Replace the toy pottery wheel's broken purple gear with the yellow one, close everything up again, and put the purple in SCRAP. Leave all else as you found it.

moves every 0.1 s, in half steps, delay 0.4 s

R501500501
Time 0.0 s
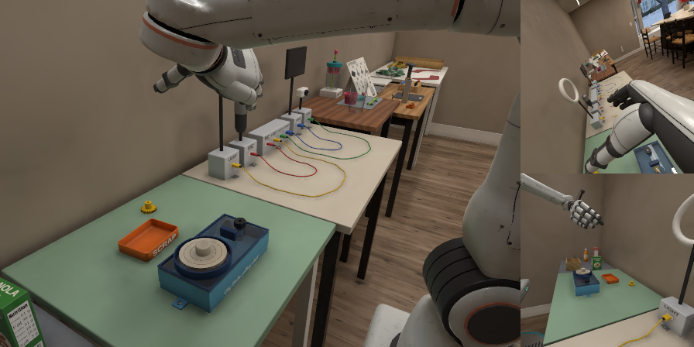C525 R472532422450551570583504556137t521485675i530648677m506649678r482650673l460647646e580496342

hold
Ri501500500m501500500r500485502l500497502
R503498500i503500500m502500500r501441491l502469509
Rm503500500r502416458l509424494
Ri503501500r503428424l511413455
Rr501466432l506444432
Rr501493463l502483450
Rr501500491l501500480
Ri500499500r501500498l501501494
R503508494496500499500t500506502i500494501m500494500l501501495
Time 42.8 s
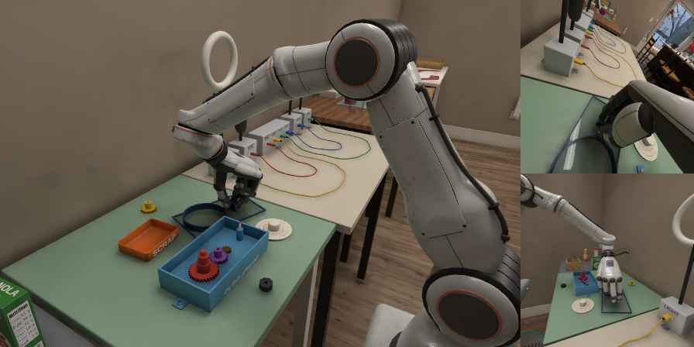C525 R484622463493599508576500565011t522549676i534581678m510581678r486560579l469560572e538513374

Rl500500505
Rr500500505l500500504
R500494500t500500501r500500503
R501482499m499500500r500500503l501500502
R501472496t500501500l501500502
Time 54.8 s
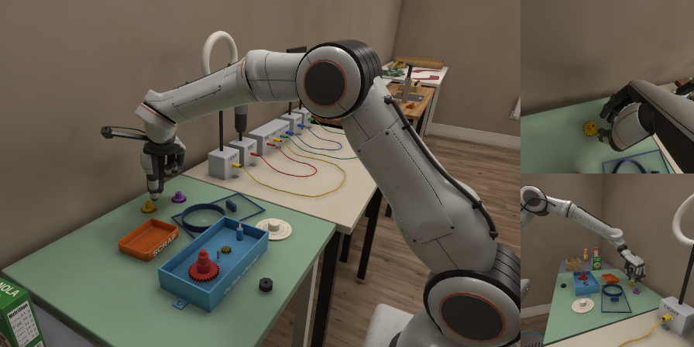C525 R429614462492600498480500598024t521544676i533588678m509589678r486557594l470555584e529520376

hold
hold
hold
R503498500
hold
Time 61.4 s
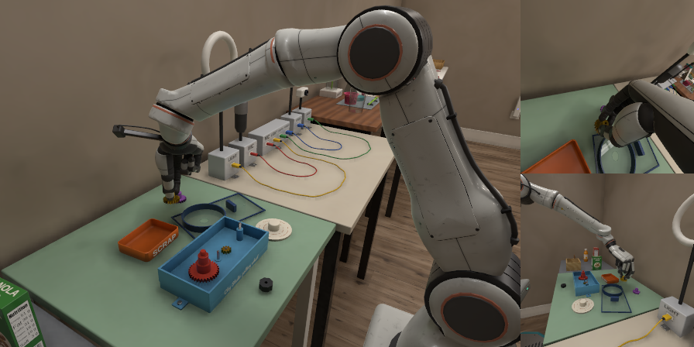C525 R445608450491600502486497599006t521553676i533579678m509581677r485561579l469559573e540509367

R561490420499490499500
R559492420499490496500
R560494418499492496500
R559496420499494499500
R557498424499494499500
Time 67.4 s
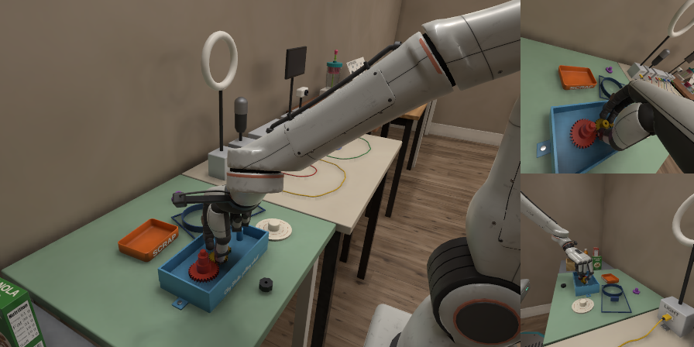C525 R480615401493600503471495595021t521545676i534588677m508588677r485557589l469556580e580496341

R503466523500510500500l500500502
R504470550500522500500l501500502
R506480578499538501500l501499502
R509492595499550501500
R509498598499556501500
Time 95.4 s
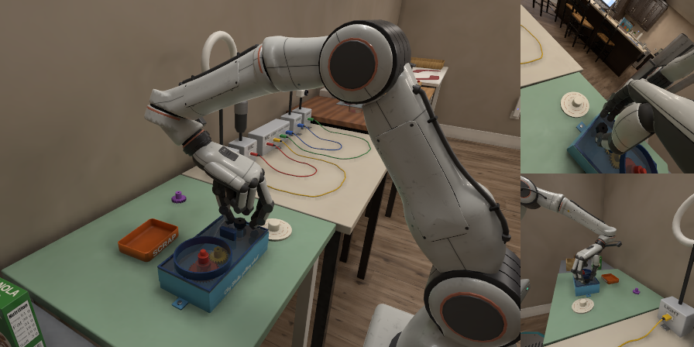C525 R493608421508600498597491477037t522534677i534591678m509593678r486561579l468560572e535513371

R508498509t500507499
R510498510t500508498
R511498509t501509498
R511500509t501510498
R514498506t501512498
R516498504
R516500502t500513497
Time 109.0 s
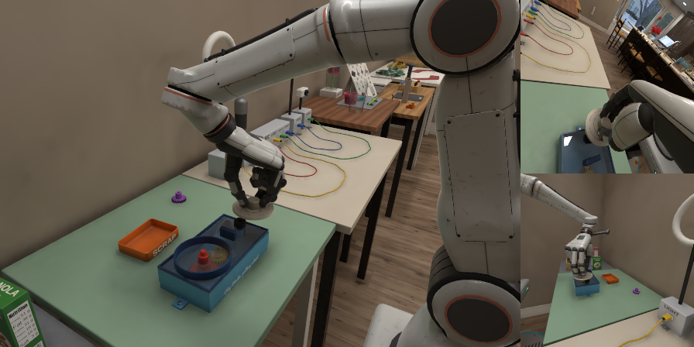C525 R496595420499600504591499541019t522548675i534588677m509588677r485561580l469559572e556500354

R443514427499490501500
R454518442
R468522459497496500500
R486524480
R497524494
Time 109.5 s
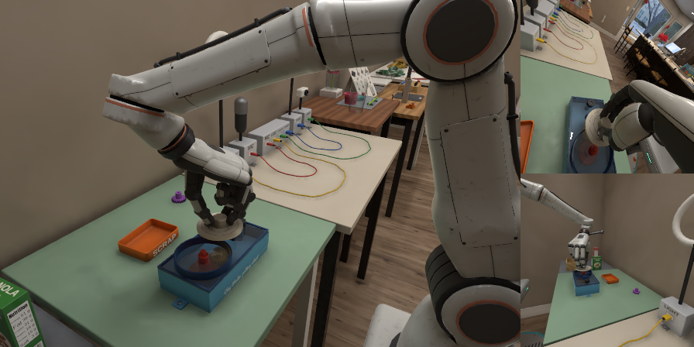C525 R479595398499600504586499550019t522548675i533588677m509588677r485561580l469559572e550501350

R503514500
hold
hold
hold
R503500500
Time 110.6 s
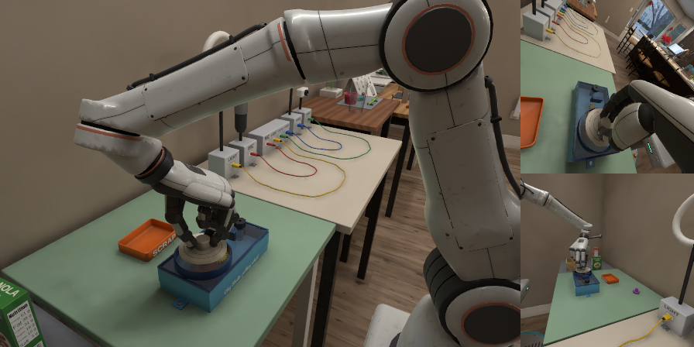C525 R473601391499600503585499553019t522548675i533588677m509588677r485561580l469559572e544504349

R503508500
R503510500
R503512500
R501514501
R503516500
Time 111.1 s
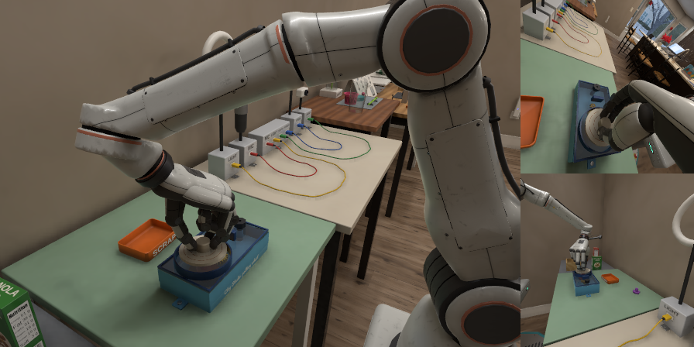C525 R473603391499600503585499553019t522548675i533588677m509588677r485561580l469559572e543504349

R503518500
R503520500
R503524500
R503520500
R503524500
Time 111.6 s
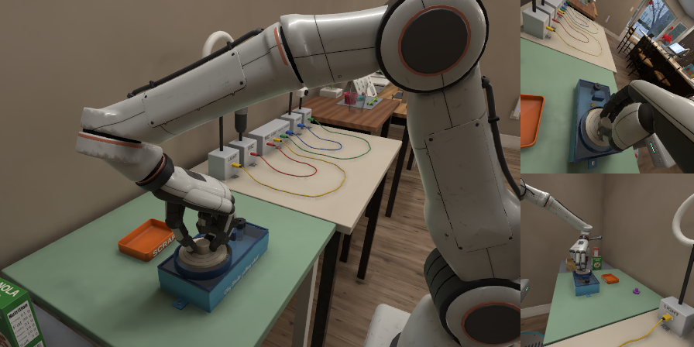C525 R473604391498600503585500553019t523548675i533588677m508588676r485561580l469559572e543504349

R503526500
R501500501500500500500
hold
hold
hold
hold
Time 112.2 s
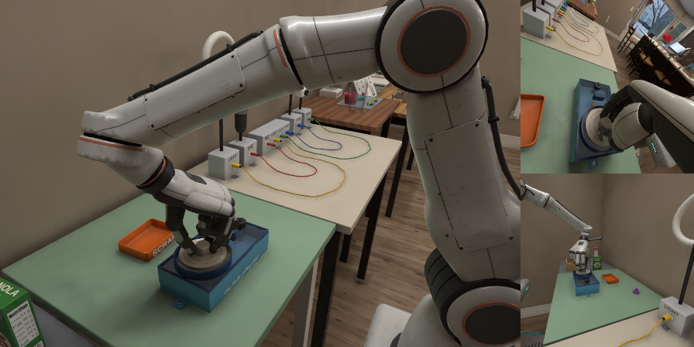C525 R473605391498600504585500553019t522548675i533588677m508588676r485561580l469559572e543504349

hold
R503498500
R503494500
hold
hold
hold
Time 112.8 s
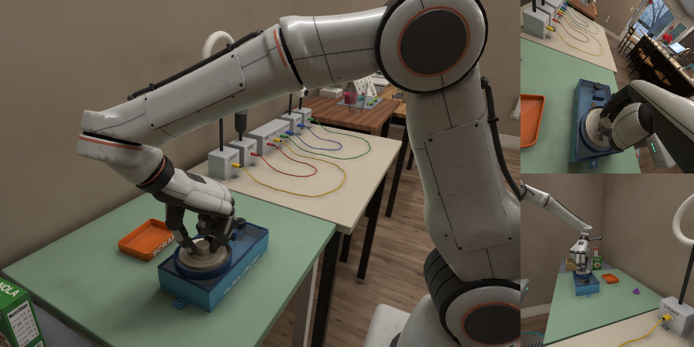C525 R473605391498600504585500553019t523548675i533588677m508588676r485561580l469559572e543504349

R501494501
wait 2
R503498500t501513496i499493498m500493497
R503502500t500504499i500498499m500498499
Rt500499500i500501500m500501500
Rt500499500i500502500m500501500
R503490500t500498500i500502500m500502500
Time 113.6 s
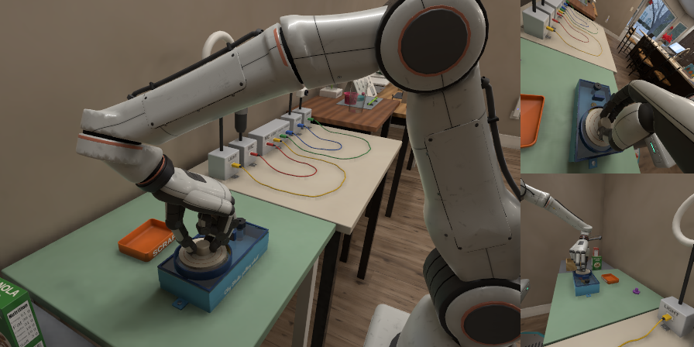C525 R473605391498600504585500553019t522548675i533588677m508588677r485561580l469559572e543504349

R501478501t500498500i500502500m500502500
R501470501t500494500i500505500m500506500r500499502l500499502
R503470500t499493501i500506501r500500505
R503472500t499493501m500505501r500499506l501497507
R501476501r501495506l501499504
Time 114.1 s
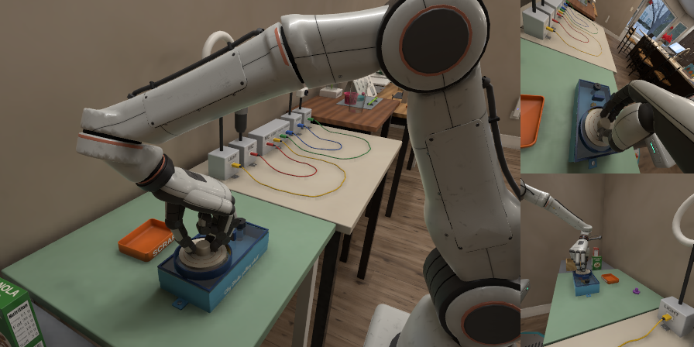C525 R473604391498600504585500553024t522545675i534590677m508591677r485561580l469559572e543504349

R501486501i500501500r500496506l501498508
Rt500499500r500498506
Rt500499500r500501505l501499506
Rr500500503l501500502
Ri500501500r500500502l501500501
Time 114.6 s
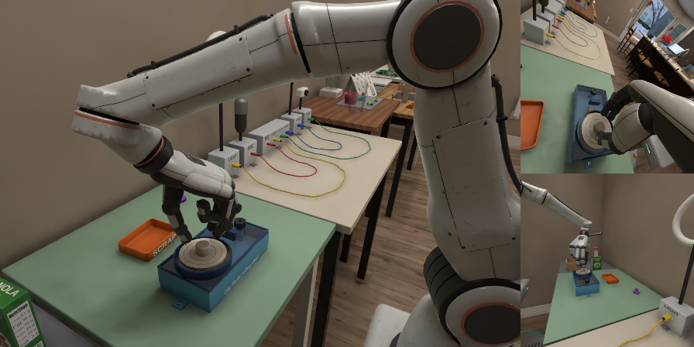C525 R473596391498600504585500553038t521537676i534596678m508597678r486557587l469557578e546503348

Rt500494502i500508502m500495497
Rt499479503i496525503m499477480
Rt500463502i495539501m499466455
Rt501460499i490540497m500473440
Rt501467496i492527495m501488451
Ri493513496m501497477
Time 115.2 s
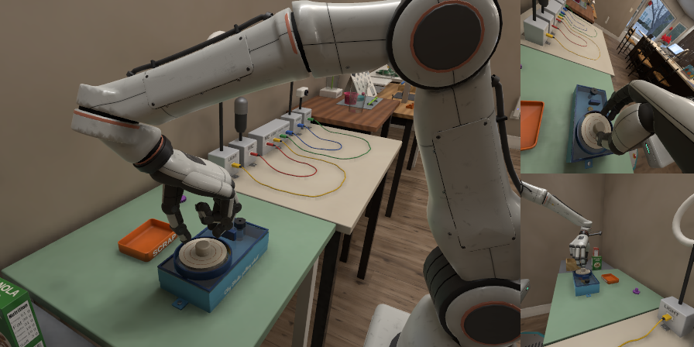C525 R473596391498600504585500553041t521535677i534599679m508596677r486557593l470556584e546503348

Rm501499492
Rm501500496
R500500503t500507501i500498501
R496502518t500513502i500492502m500501498
R490504538501498501500t500516501i500489502
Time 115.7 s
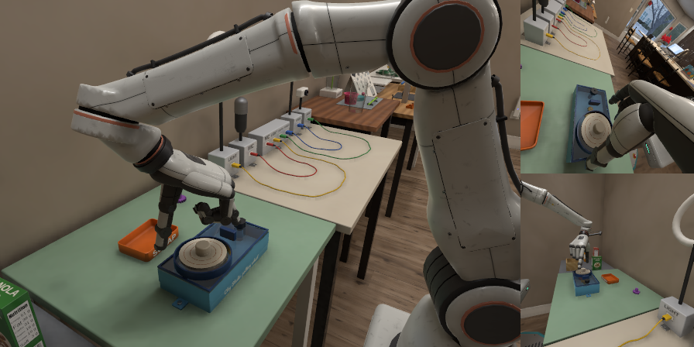C525 R473596391498600504585500553097t522486676i523648677m508561610r486557593l470556584e546503348

R480510565506494506500t500512500i500489500
R472514586511492509500t500510500i500494499
R468518602515492510500t499511500i500497498
R468522610518490513500t500513500i500495499
R465526616520486517500t500511500i500491500
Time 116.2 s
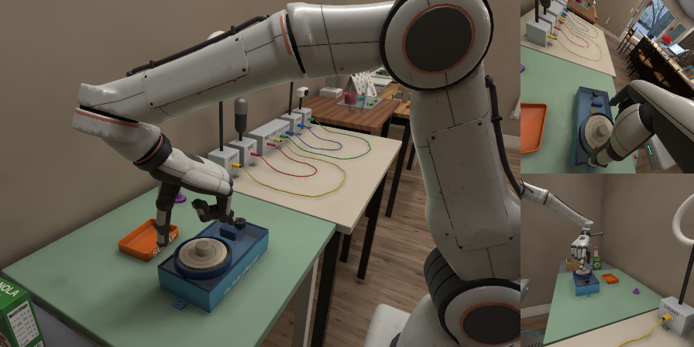C525 R471597395498600504585500553082t522497677i521637680m509562606r486557593l470556584e544504349

R465526613520486517500t500510500i500490500
R467528611521486519500t500509500i500489500
R468528610521486519500t500509500i500490500
R468530610521488519500t500508500i500489500
R467530609518488519500t500508500i500488500
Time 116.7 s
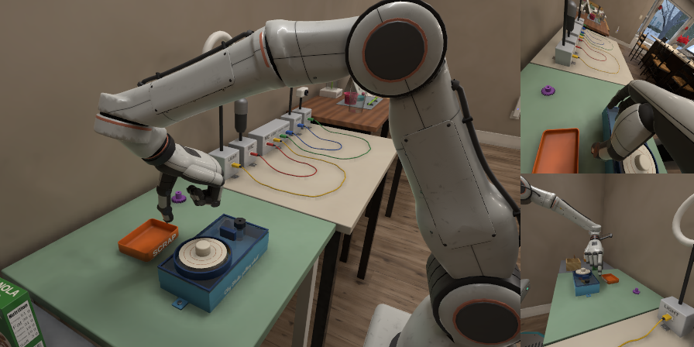C525 R461603424488598516579500561059t522514677i521627678m509562606r486557593l470556584e538507356

R467528606515490516500t500509500i500488500
R471522593513492513500t500500499i500497500
R480514568510496510500t501508498i501490498m500500497r500501498l500500498
R487508544507498507500t500502500i500495500m500500499r500501500l500500501
R494502520t500506500i500492499m500500499r500500499l500500499
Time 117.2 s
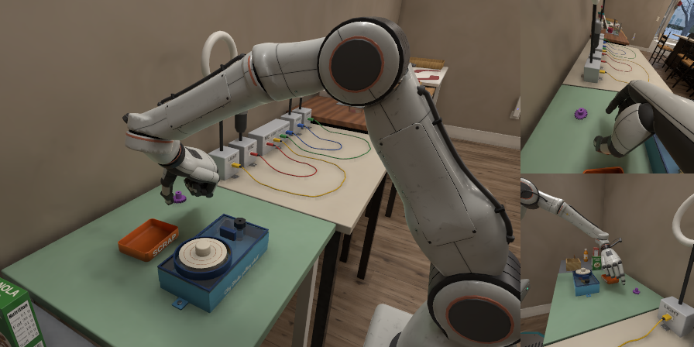C525 R451611455471591529571501570037t521527677i521609678m509562606r486557593l470556584e533513366

Rt499497501i499501501m500500502r500500501l500500501
Rt500503499i500496499m500500501
R501498499t500499500i500501500m500500501r500500501
hold
R501502501
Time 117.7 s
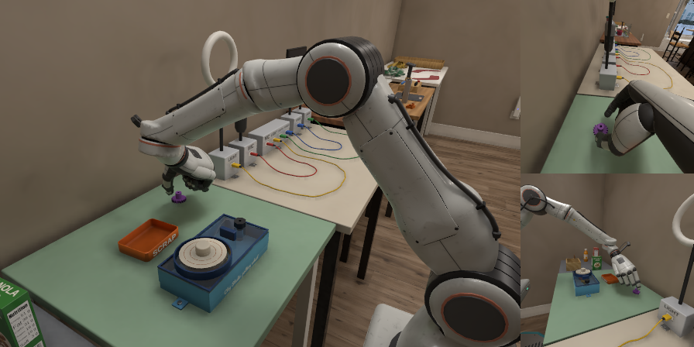C525 R445615472464587533569501573025t522535676i522599678m509562604r486557593l470556584e529519373

R500506503i499501500
R500508503
R499506501
R500506500
R500506500
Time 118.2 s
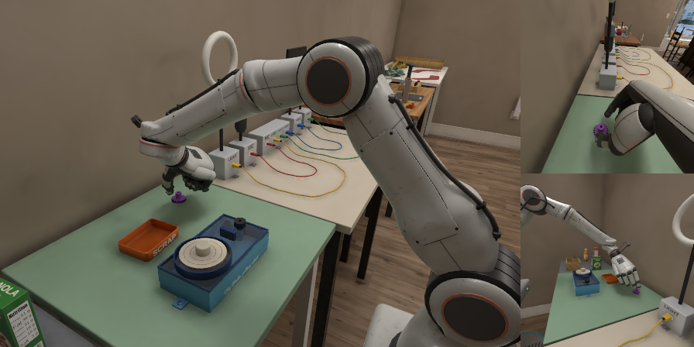C525 R445615472463587534569500573025t521534676i522598678m509562605r486557594l469556584e529519373

R500508500
R500506503
R500508503
R499508501
R499506501
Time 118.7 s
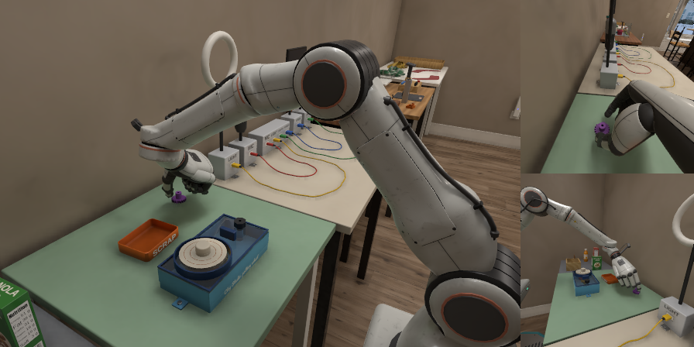C525 R444618473463587534569501573025t521534676i521599678m509562605r486557594l469556584e527520374

R499504501
hold
hold
hold
hold
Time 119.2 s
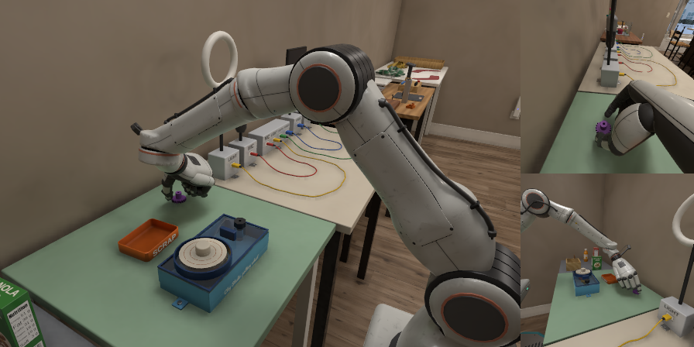C525 R444620473463587534569500573025t521534676i521599678m509562605r486557594l469556584e526522375

hold
R503498497
hold
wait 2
Rt500504500i500496500
Rt500510500i500490500
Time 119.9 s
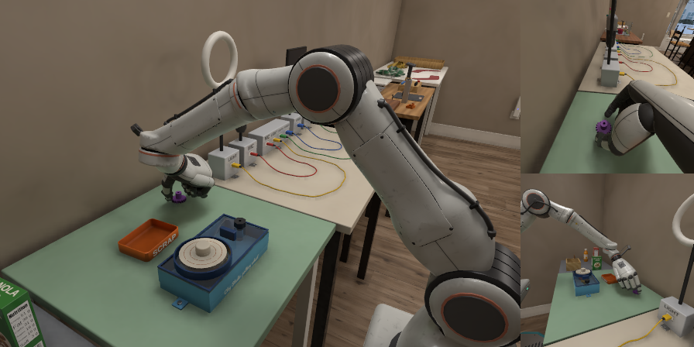C525 R444621473463587534569500573025t521534676i521599678m509562605r486557594l469556584e526522375

Rt500511500i500489500
Rt500510500i501489500
Rt500509500i501490500
Rt500502499i500496499
Rt500498500i499500500
Rt500505498i501494498m500500499r500500499l501500499
Rt501513496i502487496m500500495r500500496l501501496
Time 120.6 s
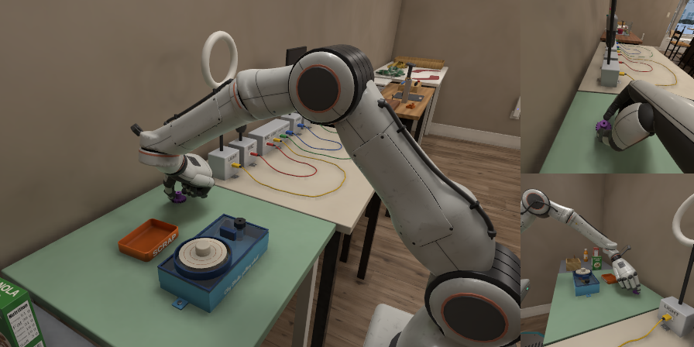C525 R444621473463587534569500573009t522545676i522588678m509562605r486557594l469556584e526522375

Rt502519494i503481493
Rt502517495i503483494m500500495r500500496l501501496
Rm500500495r500500496l501501497
Rr500500496l501501497
Rm500500496r500501496l500501497
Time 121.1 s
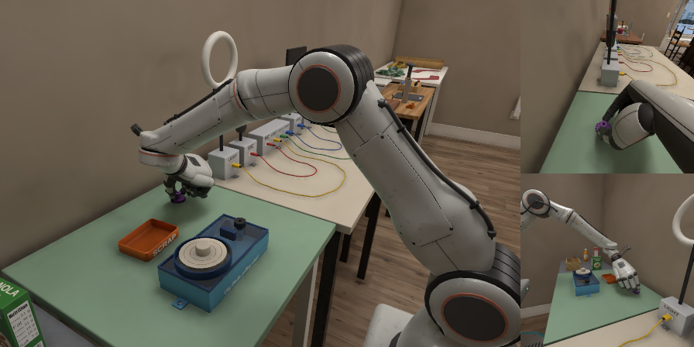C525 R444621473463587534569500573003t521548676i523582677m509562604r486557592l470556583e526522375

Rm500500496r500501496l500501497
R501490499t502510497i501490496m500500496r500501496l500501497
R501476499t502505499i501495499m500500496r499501496l500501497
R500468480500498500500m500500496l500501497
R495468449m500501497r499502498
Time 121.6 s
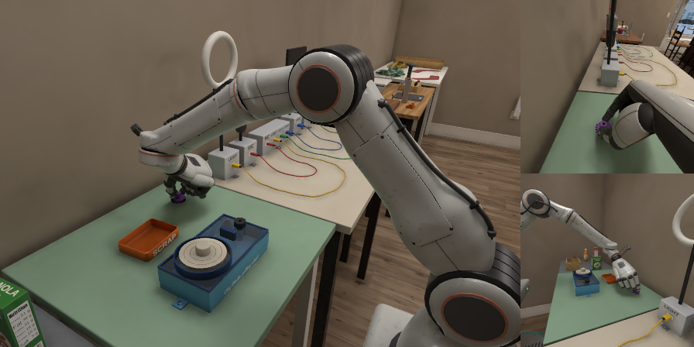C525 R444621473463587534569500573002t521549675i523582677m509562597r486557586l470558577e526522375

R491472419500496500500t501507499i500492498m500501497r500502498
R488476405501496499500t502509498i501490497l500500499
R488482397501496499500t501511497i501489496m500501499r500502499
R487486395499494499500t502513496i502487495
R488490394497494500500t502515495i502485495
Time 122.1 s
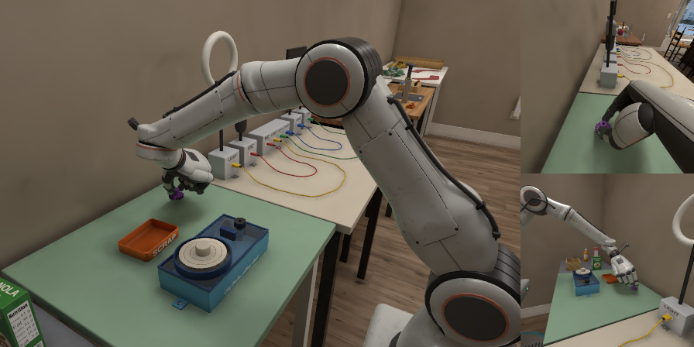C525 R443615468463587534568501573003t522548676i523582678m509563590r486559581l469559573e528518371

R488492397497494500500t503517494i503484494
R488498399499494499500t503518494i503483494
R489504412
R493514436497498500500t502517495
R496522467
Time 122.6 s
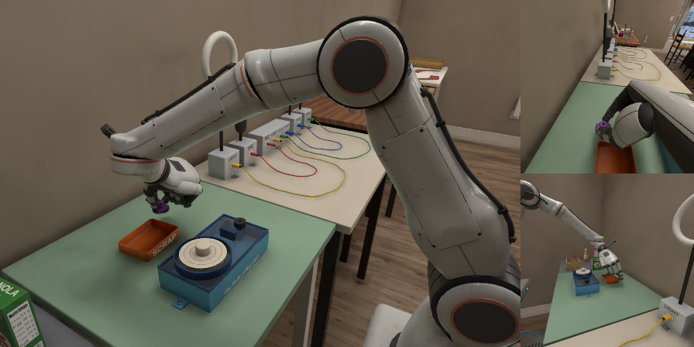C525 R439611440462586533564500577003t522549676i523582677m510564589r486561579l469559572e532511359

R501528490
R503530500t502514496i502485495
R503520500500498500500t502508498i501491497
R503508500t502506499i501493498
hold
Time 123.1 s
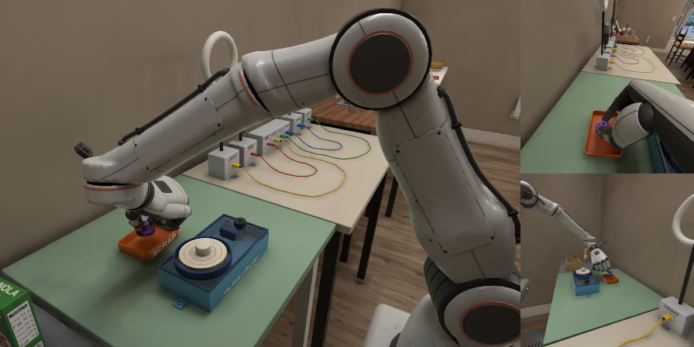C525 R436613420461587531562500578002t521549676i523582678m510564589r486561579l469559572e532510352

hold
Rt501508498
hold
R501496501
hold
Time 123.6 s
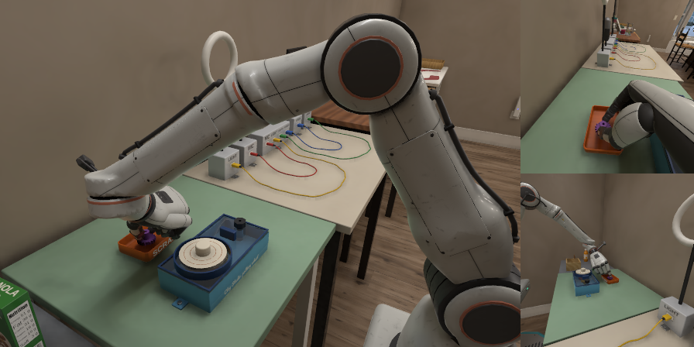C525 R436618419461587531562500579004t522548676i523582678m510564589r486561579l469559572e531511352

hold
hold
R501502501
R503506500
R503508500
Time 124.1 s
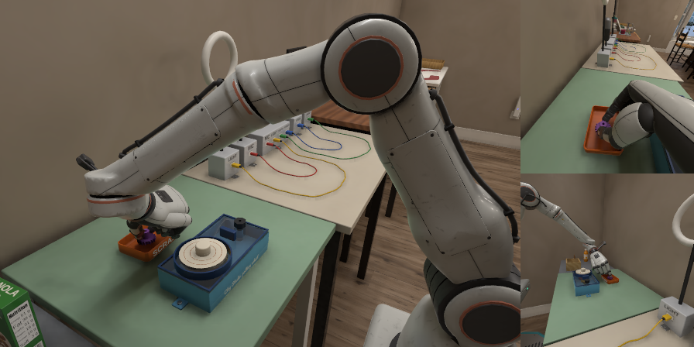C525 R436618419461587531561500579004t522548676i523582678m510564589r486561579l469559572e531511352

R503510500
R501510501
R503510500
R503498500t501509497i501491497
Rt501510497i501490497
Rt501511497i501489497
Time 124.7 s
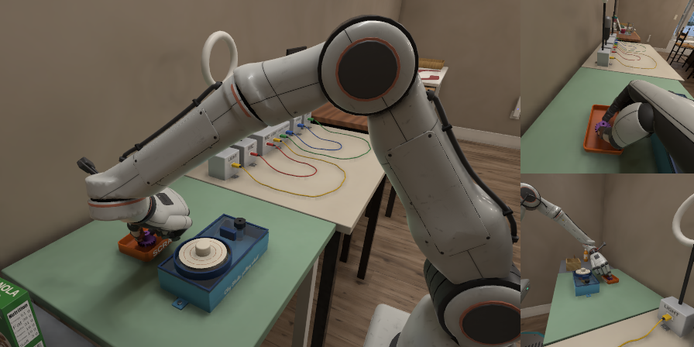C525 R436620420461587531561500579004t522548676i523582678m510564589r486561579l469559572e530512352

hold
hold
hold
Rt501509497i501491497
Rt500503499i500497499
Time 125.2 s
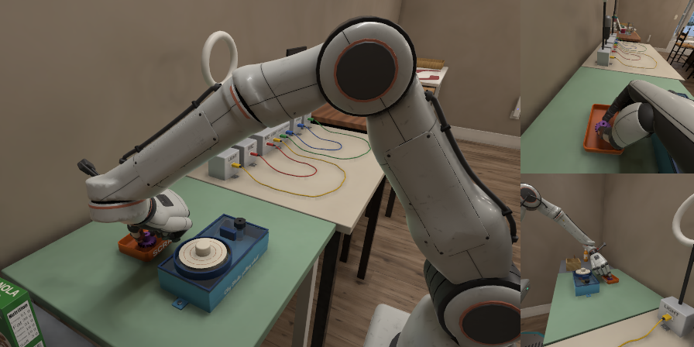C525 R436620420461587531561500579003t522549676i522582678m510564589r486561579l469559572e530512353

Rt500499500i500501500
Rt500499500
Rt500498500i500502500
Rt500498500i499502500
Rt500495500i499507500m500499502r500499501l500499501
Rt500492500i499510500m500497505r500498506l501498505
Rt500494500m499498511r500498505l501498504
Rm499501507r500498509l501498508
Rm500500505r500500506l500499505
Rm500500503r500500505l500500505
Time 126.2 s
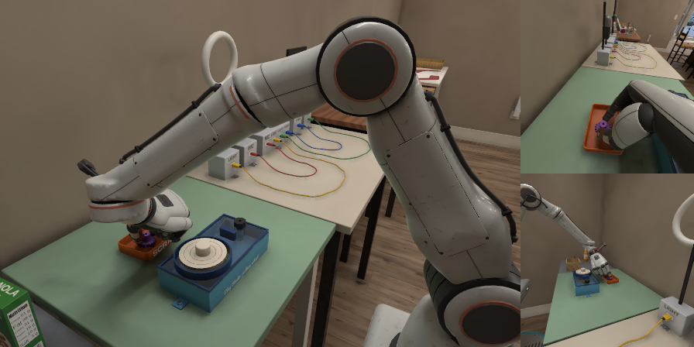C525 R436620420461587531561500579009t522545676i522586678m510564589r486561580l468559572e530512353

Rm500500503r500500503l501500502
Rm500500503r500500503l501500502
Rm500500503r500499502l501500502
R503488500m500500503r500499502l500499502
R503478500m499500503
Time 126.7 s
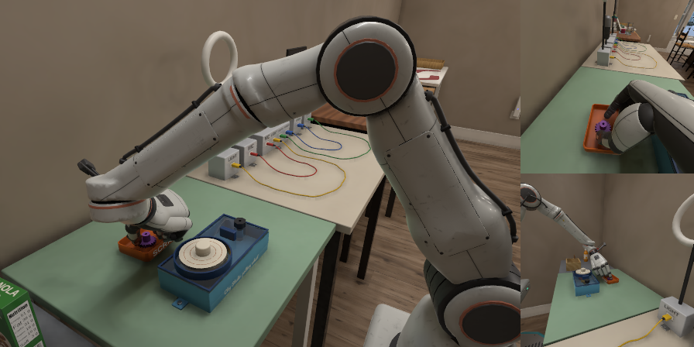C525 R436620420461587531561500579018t522539676i522595678m509562599r486559590l469556581e530512352

R501468499m499500503
R506464497
R521460485l501500500
R541460471
R550464462
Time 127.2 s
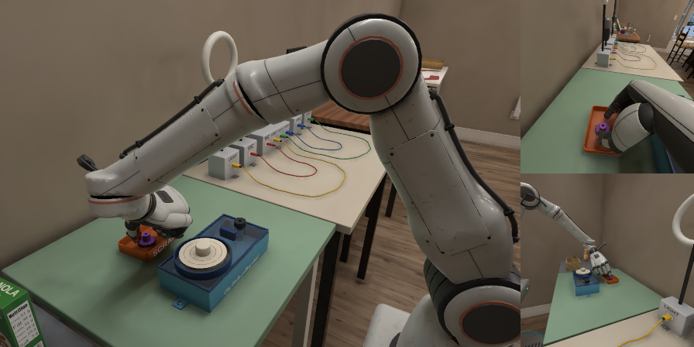C525 R436617420461587531561500579018t522539676i522595678m509561604r486557593l469555584e531511352

R553472462
R543480469i500499500
R530488479
R516496490
hold
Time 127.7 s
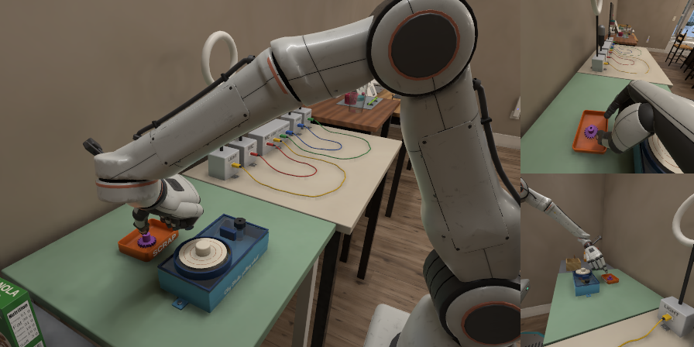C525 R445607413460586531561500579018t522539676i522595678m508561605r486557593l470555584e541505349

R501498501
hold
R503496500m499501500
R503486500i501500499
R503470500
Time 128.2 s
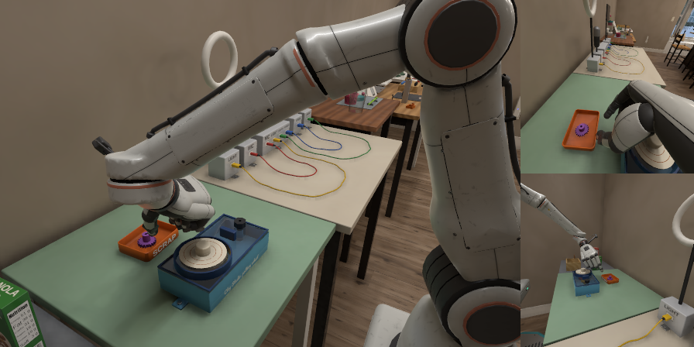C525 R450605409461587531561500579018t522539676i522595678m508561605r486557593l470555584e548502347

R500450500
R500438500
R501444501m499500500
R503462500
R501480501
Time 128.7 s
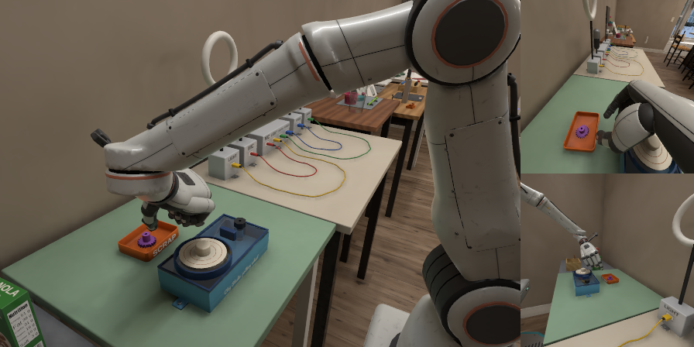C525 R450601409461587531561500579018t522539676i523594677m508562605r486557593l470555584e549502346

Rm499500500
hold
Ri501500500
Rm499500500
Ri501500501
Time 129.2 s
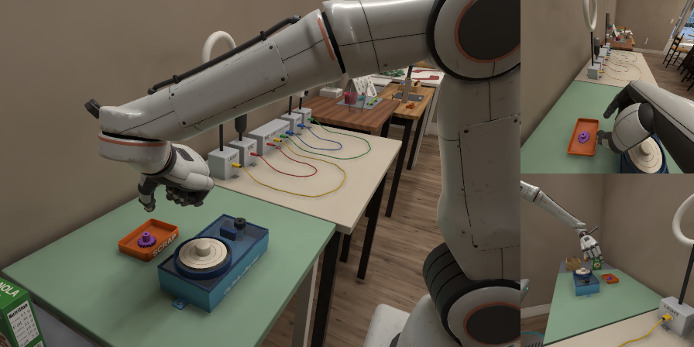C525 R450590409461587530561500579018t522539676i523594677m507562605r486557593l470555584e554500346

Ri501500501m499500500
Rm499500500
Ri501500500
Rm499500500
hold
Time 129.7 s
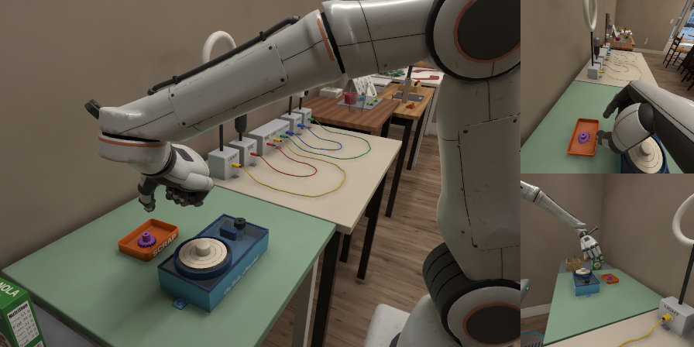C525 R450590409461587531562500579018t522539676i525594678m506562605r486557593l470555584e553500346

hold
Rm499500500
hold
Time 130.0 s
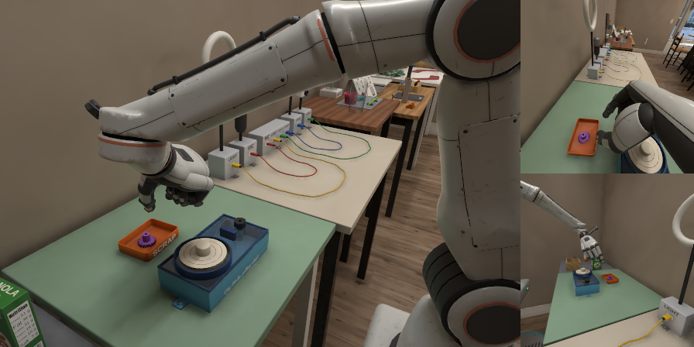C525 R450590409461587531562500579018t522539676i526594678m505562605r486557593l470555584e553500346

Ri501500500
Rm499500500
hold
Rm499499500
hold
Rm499500500
hold
Ri501500500m499500500
Rm498500500
hold
hold
hold
hold
Rm499500500
Ri500501500
Rm498500500
Ri501500500
hold
hold
Ri499500500r500499500
Rr499499500
hold
hold
hold
hold
hold
hold
Rr499500500
hold
hold
Rr499500500l501500500
Rr500500501
Rr500500501
Rr501500500
Rr500500499
Rr499500500
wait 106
done
